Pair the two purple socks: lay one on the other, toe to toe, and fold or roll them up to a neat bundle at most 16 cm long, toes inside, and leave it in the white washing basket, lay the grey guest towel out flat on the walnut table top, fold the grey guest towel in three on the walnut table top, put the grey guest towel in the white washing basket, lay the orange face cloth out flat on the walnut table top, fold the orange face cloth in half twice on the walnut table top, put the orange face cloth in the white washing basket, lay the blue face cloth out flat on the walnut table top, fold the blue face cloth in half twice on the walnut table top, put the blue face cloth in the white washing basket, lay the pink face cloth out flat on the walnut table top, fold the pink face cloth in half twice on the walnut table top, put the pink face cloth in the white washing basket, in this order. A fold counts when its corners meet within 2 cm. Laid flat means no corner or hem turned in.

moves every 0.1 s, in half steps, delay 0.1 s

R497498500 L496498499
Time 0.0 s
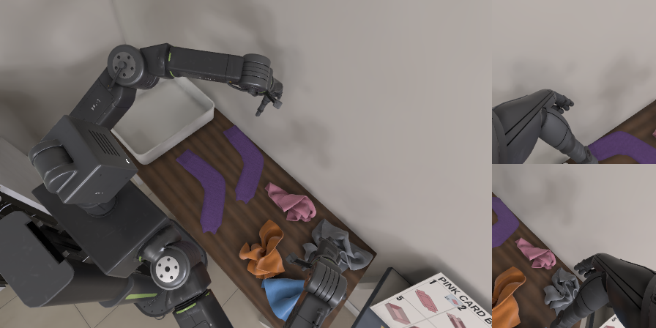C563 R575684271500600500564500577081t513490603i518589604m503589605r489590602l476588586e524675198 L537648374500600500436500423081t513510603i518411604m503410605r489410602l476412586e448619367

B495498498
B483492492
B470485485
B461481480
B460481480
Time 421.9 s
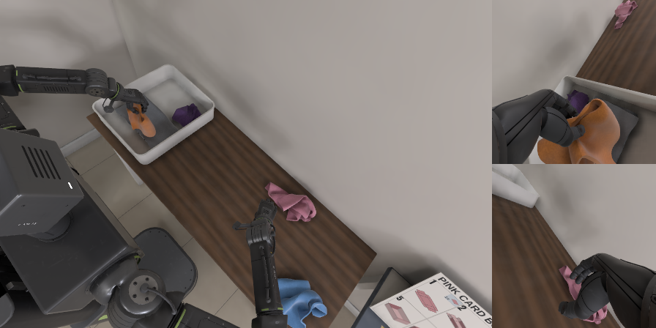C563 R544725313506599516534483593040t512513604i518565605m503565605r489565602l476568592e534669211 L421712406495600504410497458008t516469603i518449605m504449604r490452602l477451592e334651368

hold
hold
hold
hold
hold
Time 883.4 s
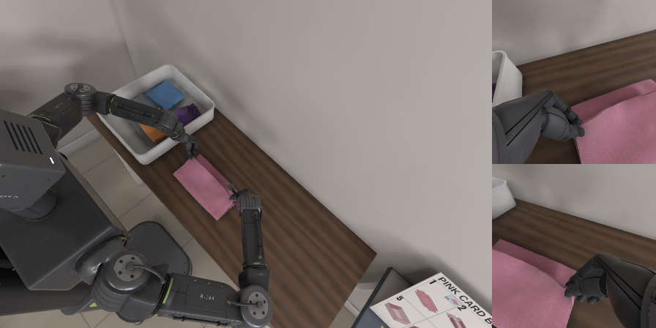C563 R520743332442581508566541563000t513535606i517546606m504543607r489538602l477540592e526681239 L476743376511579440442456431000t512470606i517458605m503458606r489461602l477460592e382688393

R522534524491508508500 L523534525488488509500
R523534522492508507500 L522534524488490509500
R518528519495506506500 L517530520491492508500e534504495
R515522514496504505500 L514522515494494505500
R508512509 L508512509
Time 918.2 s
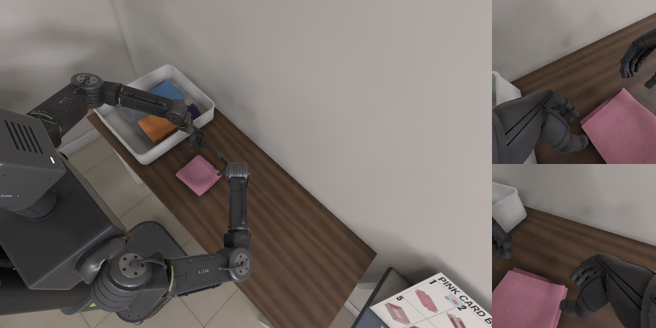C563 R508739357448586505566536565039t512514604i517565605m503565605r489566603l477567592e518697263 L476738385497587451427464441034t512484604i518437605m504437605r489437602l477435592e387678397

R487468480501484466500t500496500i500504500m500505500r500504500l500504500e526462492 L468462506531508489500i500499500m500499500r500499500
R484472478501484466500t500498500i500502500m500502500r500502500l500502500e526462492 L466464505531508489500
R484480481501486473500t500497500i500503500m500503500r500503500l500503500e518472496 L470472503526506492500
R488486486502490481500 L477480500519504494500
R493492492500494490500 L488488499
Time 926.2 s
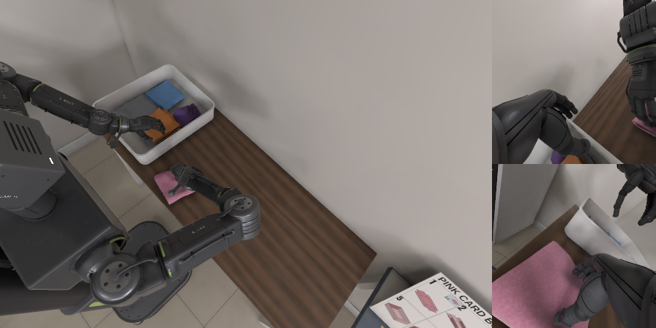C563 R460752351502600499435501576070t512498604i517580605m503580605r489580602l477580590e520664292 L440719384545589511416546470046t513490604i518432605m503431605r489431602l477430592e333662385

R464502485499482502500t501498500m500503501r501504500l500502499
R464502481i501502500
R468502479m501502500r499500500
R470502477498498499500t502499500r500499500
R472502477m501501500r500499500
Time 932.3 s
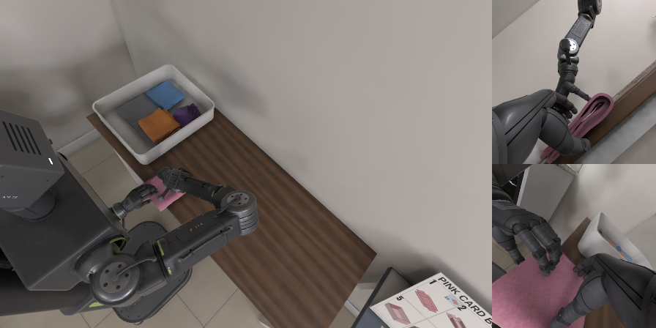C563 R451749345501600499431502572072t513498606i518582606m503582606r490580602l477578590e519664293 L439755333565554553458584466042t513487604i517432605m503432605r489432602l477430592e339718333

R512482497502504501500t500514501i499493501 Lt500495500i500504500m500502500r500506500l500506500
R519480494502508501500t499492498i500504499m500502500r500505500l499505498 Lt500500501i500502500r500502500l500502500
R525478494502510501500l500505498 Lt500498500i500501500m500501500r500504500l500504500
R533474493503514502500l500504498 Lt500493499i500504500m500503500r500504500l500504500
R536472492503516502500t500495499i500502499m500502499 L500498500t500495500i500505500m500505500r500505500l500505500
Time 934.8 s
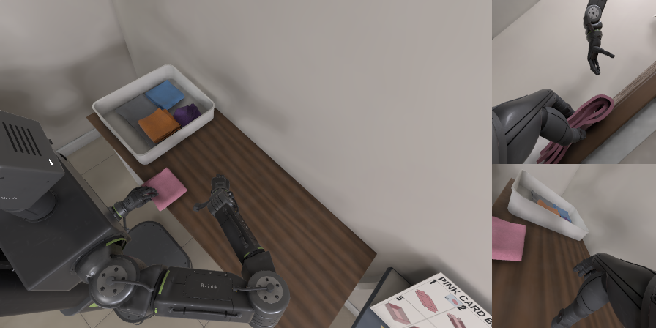C563 R502727331499600507493493599078t512494604i518585605m503584605r490585602l477584588e532655242 L440754334566554553458584466009t513474606i518454607m503452607r488456604l477459592e339718333

hold
R498498499500500500500 Li499513495
Lt502479493
hold
R497500500
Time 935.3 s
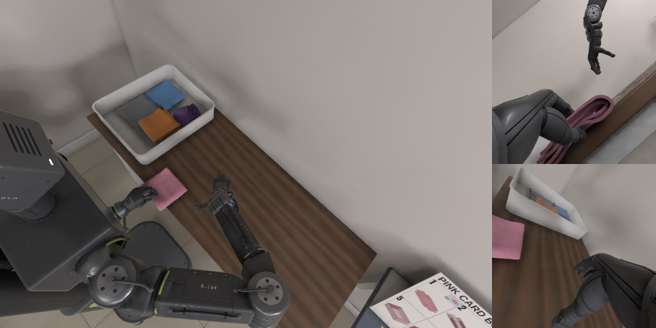C563 R503727331500600507493493599078t512494604i518585605m503584605r490585602l477584588e532655242 L440754334566554553458584466009t513474606i518453607m503452606r488456604l476460592e339718333

L500498500
L502494501499500502500
L504488505498502503500
L507482508498504503500
L512474511498504503500
L515472514498504503500m501507497
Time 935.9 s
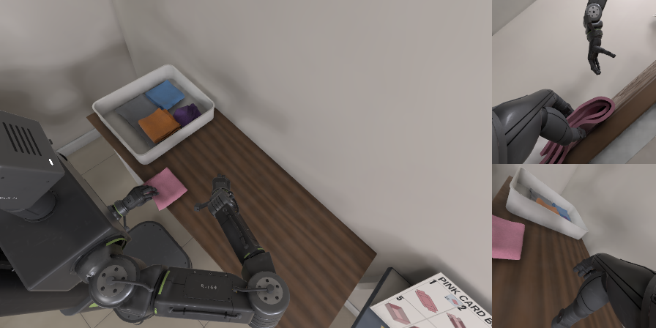C563 R503727331500600507493493599078t512494604i518585605m503584605r490585602l477584588e532655242 L441751335565556551455583466008t513473605i518453607m503452606r489458603l477460592e338718334

R498498499 L517468518498506503500
L517468520498506503500
L518468523498506503500
L518468526498506503500
L520466530498506503500
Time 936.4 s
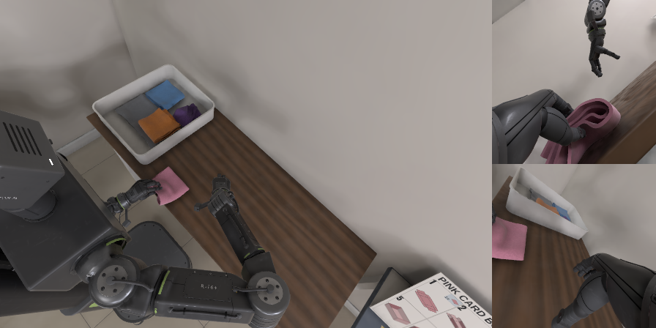C563 R503727331500600507493493599078t512494604i518585605m503584605r490585602l477584588e532655242 L445744340565560547451580466008t513473605i518453607m503453606r489459603l477460592e337716338

L525466534497506500500
L527466538499508502500
L528466539499508502500
L527464541498508503500
L529462542498508503500
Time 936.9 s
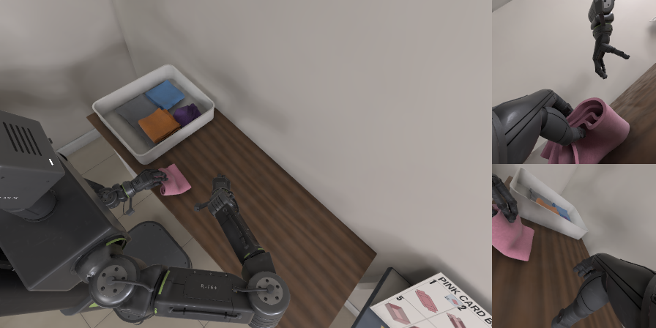C563 R503727331500600507493493599078t512494604i518585605m503584605r490585602l477584588e532655242 L452737348566562542448579467008t514473605i518453607m503453606r489459603l477460592e339715344

L529460542498508503500
L527456541496508505500
L526452542498508506500
L525448544498508506500
L523444545497508508500
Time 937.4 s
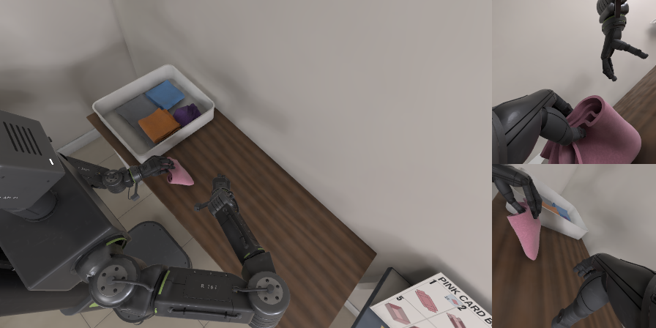C563 R503727331500600507493493599078t512494604i518585605m503584605r490585602l477584588e532655242 L458728358566566536442575469008t514473605i518453607m503453606r489460603l477460592e342714353

L522442547497508508500
L521440548496508509500
L520440550496506509500e526460578
L518442549496506509500e525454577
L514448548496506509500
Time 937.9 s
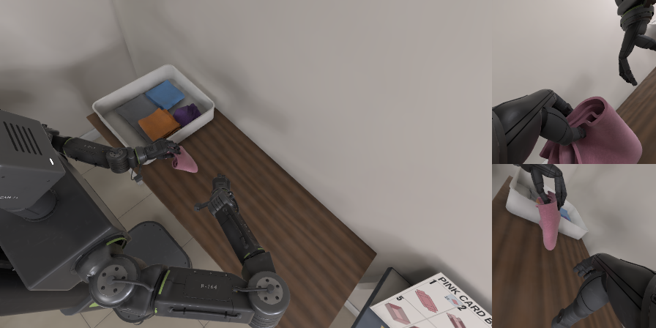C563 R503727331500600507493493599078t512494604i518585605m503584605r490585602l477584588e532655242 L463715369563571530436570469008t514474605i518453607m503453606r489460602l477460592e348707369

L510452550496506509500
L504456551494506511500
L498458556494506511500
L489458562496506512500
L481460568495504514500
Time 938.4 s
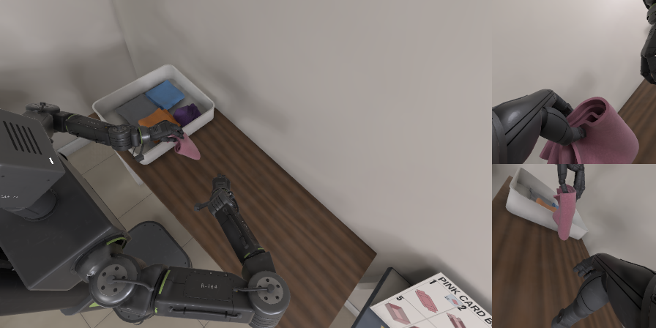C563 R503727331500600507493493599078t512494604i518585605m503584605r490585602l477584588e532655242 L464707379559577525429564470008t514474605i518453607m503454606r489460602l477460592e348693382

L474460571495504514500
L470462573495504514500
L466466575495504514500
L463470575495504514500
L460476573495502514500
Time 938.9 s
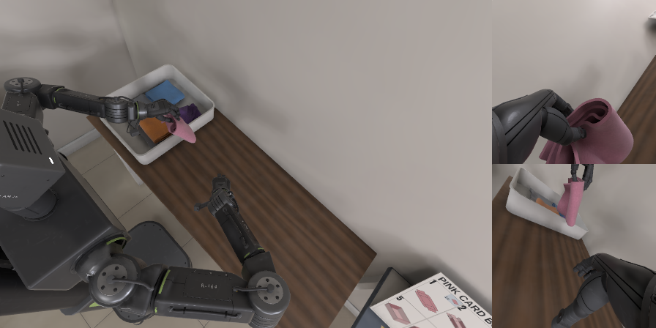C563 R502727331500600507493493599078t512494604i518585605m503584605r490585602l477584588e532655242 L457699397550584519421554470008t514474606i518454607m503454606r489460602l477460592e342674388

L460482570495502514500
L459486567496502512500
L457492563496502512500
L456496562496502512500
L454500561496502512500
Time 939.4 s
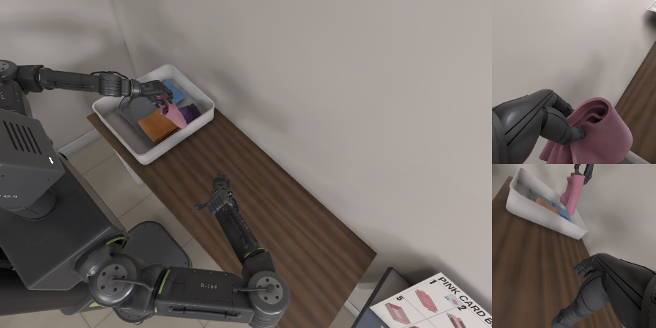C563 R502727331500600507493493599078t512494604i518585605m503584605r490585602l477584588e532655242 L449696411543589515416545470008t514474606i518454607m503454606r489460602l477460592e336662387

L453500562496502512500
L452502564497502510500
L451502561497502510500
L451502558497502510500
L452502557497502510500
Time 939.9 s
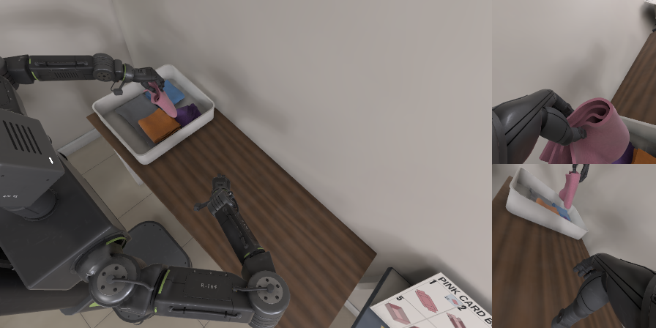C563 R502727331500600507493493599078t512494604i518585605m503584605r490585602l477584588e532655242 L438697425535593512412537470008t514474606i518454606m503454605r489461602l477460592e333658385

L453504552498502509500
L457506550497502508500
L459506544498502506500
L463508539498500506500
L465512536
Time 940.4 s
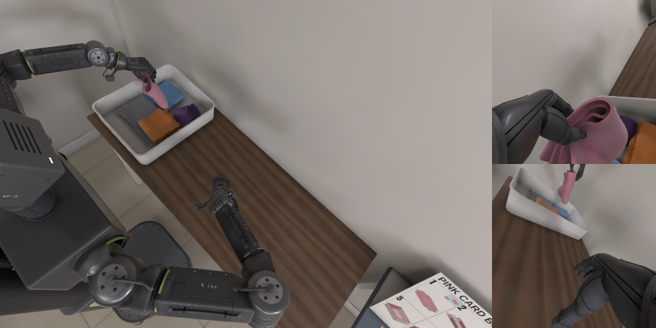C563 R502727332500600507493493599078t512494604i518585605m503584605r490585602l477584588e532655242 L427699438530595509410531471008t514474606i518454606m503454605r489461602l477460592e333657385

L469518534499500504500
L470526533
L471530531499500504500
L473536529
L475538526
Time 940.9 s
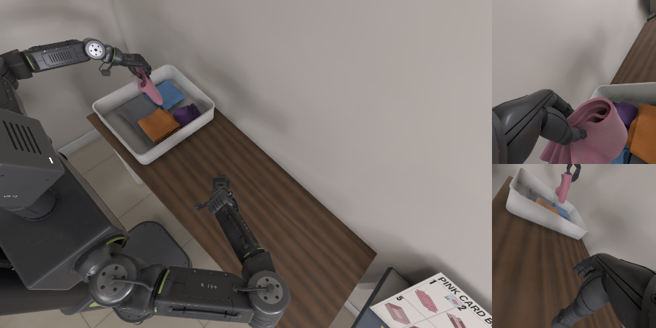C563 R502727332500600507493493599078t512494604i518585605m503584605r490585602l477584588e532655242 L421705445527596508409529470008t514475606i518454606m503455605r489461602l477460592e334659386

L477540520500500503500
L480540517
L483532512
L490522507
L496510502
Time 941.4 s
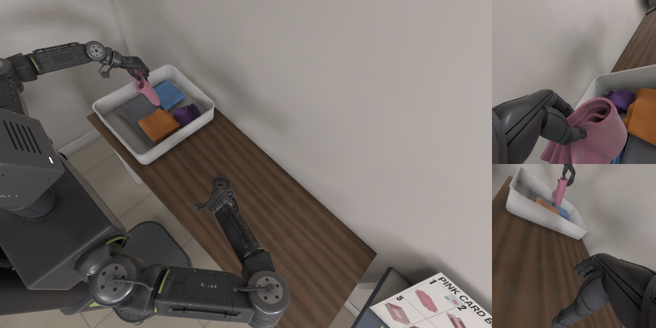C563 R502727332500600507493493599078t512494604i518585605m503584605r490585602l477584588e532655242 L417713449527596508409528471008t514475606i518454606m503455605r489461602l477460592e335662387

hold
hold
hold
hold
hold
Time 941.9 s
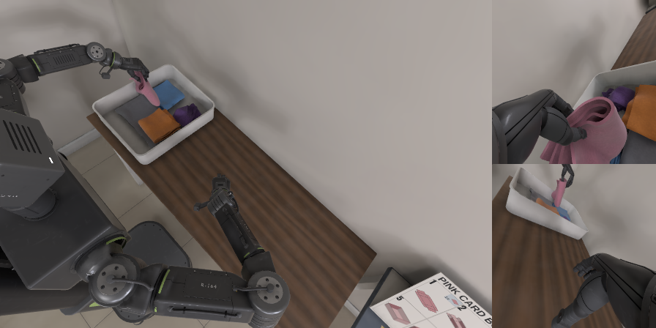C563 R502727331500600507493493599078t512494604i518585605m503584605r490585602l477584588e532655242 L417714450526596508409528470008t514475606i518454606m503455605r489461602l477460592e336663387

hold
hold
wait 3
Le501514498
Le499524494
Le502530497
